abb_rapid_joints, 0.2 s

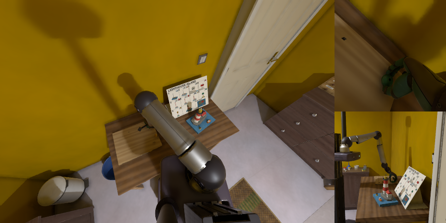R joints -41 76 -9 92 -4 -25 16, 496 300 831, 0 0 -100, 87 50 0, 32, tips 15 21 125, 24 68 126, 6 69 126, -10 40 65, -22 39 59. Torso joints 879. Base. Camera 14 153 1752, 56 -3 -83, -5 -100 0
MoveAbsJ [-41.1,76.1,-8.9,92.1,-3.8,-24.7,15.7], vmax, fine, tool0;
g_MoveTo 32.1;
Set_thumb [15.0,21.1,124.7];
Set_index [23.9,67.6,125.8];
Set_middle [6.3,68.8,125.6];
Set_ring [-9.8,40.1,65.3];
Set_little [-21.7,38.7,59.2];
Set_torso [878.6];
Set_base [0.0,0.0,0.0];

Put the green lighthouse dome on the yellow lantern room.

MoveAbsJ [-41.0,75.7,-8.9,92.5,-3.9,-24.7,15.7], vmax, fine, tool0;
g_MoveTo 16.4;
Set_thumb [16.1,32.3,122.3];
Set_index [23.1,62.5,123.8];
Set_middle [6.3,64.6,123.9];
Set_ring [-9.8,40.1,62.8];
Set_little [-20.7,39.7,56.8];
